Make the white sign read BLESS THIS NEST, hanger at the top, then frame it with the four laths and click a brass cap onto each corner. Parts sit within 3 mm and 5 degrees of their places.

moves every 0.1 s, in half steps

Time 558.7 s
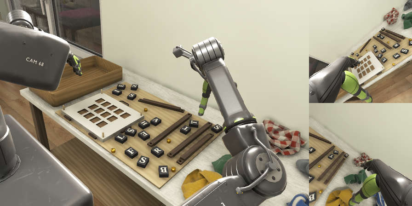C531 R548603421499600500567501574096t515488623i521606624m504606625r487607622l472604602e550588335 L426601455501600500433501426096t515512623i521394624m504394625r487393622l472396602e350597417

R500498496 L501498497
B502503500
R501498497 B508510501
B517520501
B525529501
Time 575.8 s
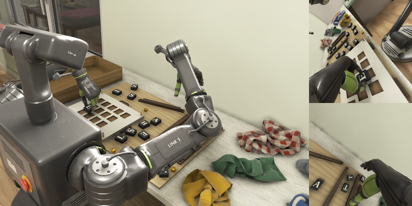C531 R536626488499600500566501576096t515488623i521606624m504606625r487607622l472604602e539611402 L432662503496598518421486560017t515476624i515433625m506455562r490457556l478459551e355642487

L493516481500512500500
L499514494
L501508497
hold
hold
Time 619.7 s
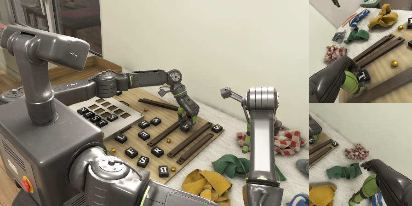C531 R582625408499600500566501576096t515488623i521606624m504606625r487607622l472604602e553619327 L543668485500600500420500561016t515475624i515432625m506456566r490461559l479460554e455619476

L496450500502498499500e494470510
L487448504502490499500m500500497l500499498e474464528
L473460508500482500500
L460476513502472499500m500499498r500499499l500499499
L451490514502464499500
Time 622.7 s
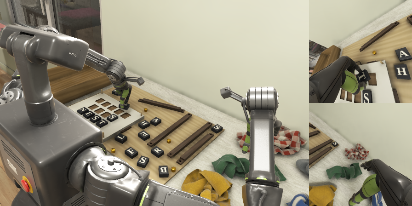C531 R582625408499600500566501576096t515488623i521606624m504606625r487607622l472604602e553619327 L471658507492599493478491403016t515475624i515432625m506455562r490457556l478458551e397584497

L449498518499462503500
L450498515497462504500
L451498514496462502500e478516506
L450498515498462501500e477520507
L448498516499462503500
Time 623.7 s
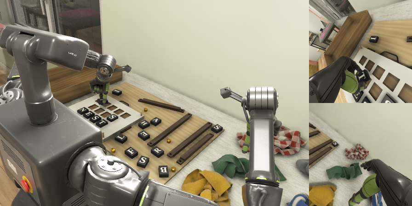C531 R582625408499600500566501576096t515488623i521606624m504606625r487607622l472604602e553619327 L444658516499599484549487414016t515475624i515432625m506455562r490457556l478458551e384589498

L450498515496462502500e479504497
L450502515496462502500e476504496
L451506514498462501500e477508498
L460518510498470501500e480512501
L475530508500482500500
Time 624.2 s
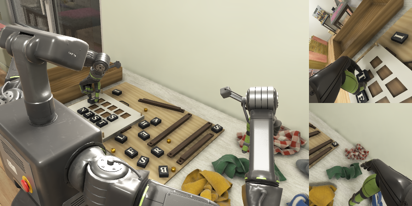C531 R582625408499600500566501576096t515488623i521606624m504606625r487607622l472604602e553619327 L433661519504598482574485434016t515475624i515432625m506455562r490457556l478458551e377591498

L487528504500492500500
L496518500
hold
hold
hold
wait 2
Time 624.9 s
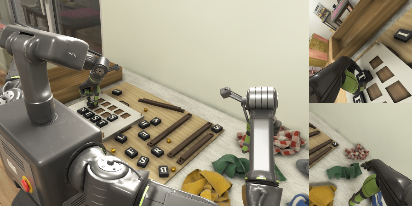C531 R582625408499600500566501576096t515488623i521606624m504606625r487607622l472604602e553619327 L432665520504598482575485435016t515475624i515432625m506455562r490457556l478458551e377593498

L500498500
L502498499
hold
hold
hold
L498506496499498498500
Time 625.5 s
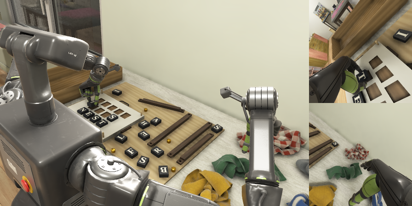C531 R582625408499600500566501576096t515488623i521606624m504606625r487607622l472604602e553619327 L432665520504598482575485435016t515475624i515432625m506455562r490457556l478458551e378593498

L500514496
L499512503
L498506510502500499500
L498502505512500501500t500487497
L500502496522500505500t500490498i502510498
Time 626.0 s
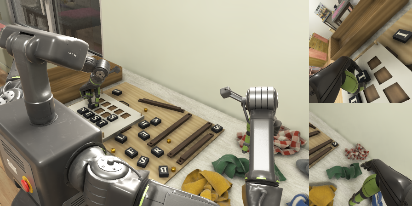C531 R582625408499600500566501576096t515488623i521606624m504606625r487607622l472604602e553619327 L433668521504599487575489435017t515476624i515433625m506455562r490457556l478458551e378594499

L500502491525498506500t500496499i500503499
L500504491521498503500t500501500i500498500
L499504494512500501500t501503500i500496500
Li500497500
Lt500502500
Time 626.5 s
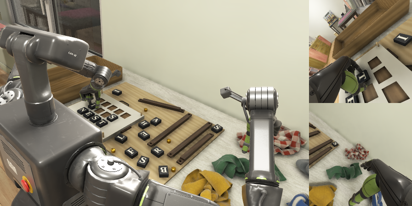C531 R582625408499600500566501576096t515488623i521606624m504606625r487607622l472604602e553619327 L433669520501600500576499435021t515478624i515429625m506455562r490457556l478458551e381594499

L497498499500500500500
hold
hold
L497488499i500499500
L499476503e500486496
L511466523500498500500m500501505r500501502l500501503e512482497
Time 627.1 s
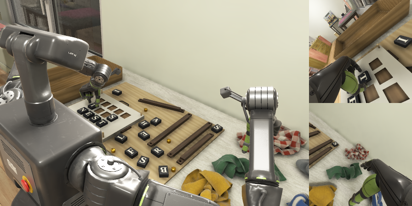C531 R582625408499600500566501576096t515488623i521606624m504606625r487607622l472604602e553619327 L433666520501600500576499435022t515479624i515428625m506455562r490457556l478458551e381592499

L525462548500494500500t500506500i500494500m500502507r500502506e529484500
L539472572500492500500t500509500i500491500m500502508r500501505l501502506e546492504
L547486588500492500500m500500506e565500506
L550496596500490500500m500499505r501502503l500500503
L551498597502490499500r501502503l500500502
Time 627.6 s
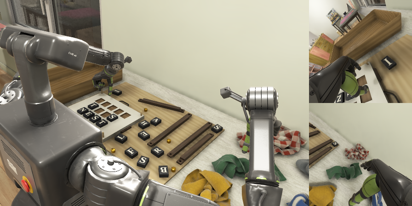C531 R582625408499600500566501576096t515488623i521606624m504606625r487607622l472604602e553619327 L445661543501600499581498442035t515488624i515419625m506456573r490460563l478460557e395591500

L549498592502492499500r500501503
L546500587502492499500m500500501r500499503l501501502
L537508569502492499500r500499502
L525518548
L513520527502498499500
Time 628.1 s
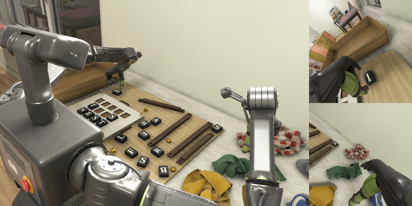C531 R582625408499600500566501576096t515488623i521606624m504606625r487607622l472604602e553619327 L455663561501600499585498447035t515488624i515419625m506456574r490460566l479461560e417601499

L503516510
L498510501
hold
hold
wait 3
L495500498
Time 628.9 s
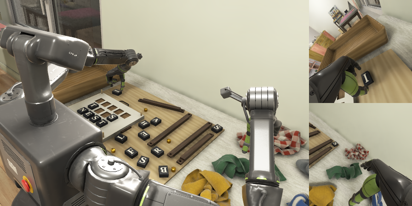C531 R582625408499600500566501576096t515488623i521606624m504606625r487607622l472604602e553619327 L456665562502600499585498447035t515488624i515419625m506456574r490460566l479461560e419603499

hold
hold
hold
L500504500
L502514499
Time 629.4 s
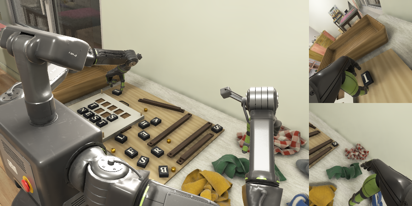C531 R582625408499600500566501576096t515488623i521606624m504606625r487607622l472604602e553619327 L456666562502600499585498447035t515488624i515419625m506456574r490460566l479461560e419604499

L500522500
L498524501t500494500i500506500
L498518501t500498500i500502500
L499510498t501493500i501506500m500500499r500500499l500500499
Lt500496500i500504500m500500501r499500500l500499500
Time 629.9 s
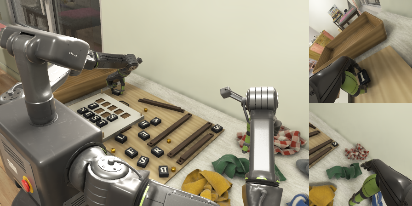C531 R582625408499600500566501576096t515488623i521606624m504606625r487607622l472604602e553619327 L456671562502600499585498447028t515483624i515424625m506456574r490460566l479461559e420607499

Lm500500501
Lt500497500i500504500m500500501r500500501
Lt500496500i500501500
Lt500498500i500502500m500500499l500501500
Lt501493499i501508499m500500497r500500498l500500498
Lt501488498i502514498r500500497
Lt501487497i502514497m500500497l501499497
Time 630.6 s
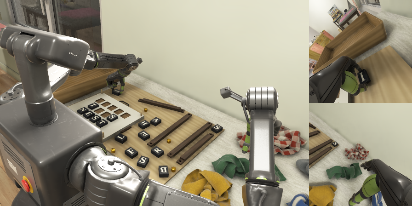C531 R582625408499600500566501576096t515488623i521606624m504606625r487607622l472604602e553619327 L456671562502600499585498447023t515480624i516427625m506456572r490460564l478460558e420607499

Lt500485497i501515497m500500497r500500497
Lt501485497m500500497r500500497l501499498
Lm500500497r500500497l500500498
L497496499m500500497r500500497l500500498
L497488499
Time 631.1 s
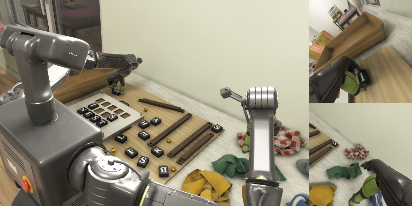C531 R582625408499600500566501576096t515488623i521606624m504606625r487607622l472604602e553619327 L456671562501600499585498447023t515480624i515427625m506456567r490460560l479460555e420607499

L497476499500502500500m500500497r500499497l500499498
L497460493500508500500
L496450482499514498500m500500497l500499498
L494456469497524499500m500499498r499499498l500499498
L493474461496534500500e444462504
